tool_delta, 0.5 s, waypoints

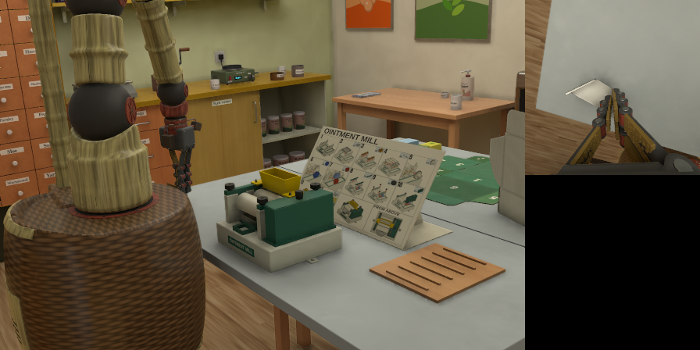R -257 484 1590, 0 100 0, 83 0 -56, 2. Base. Camera 1254, -2 28 96, 100 6 0

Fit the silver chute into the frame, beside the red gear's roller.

R488520398500500567498 B500500500
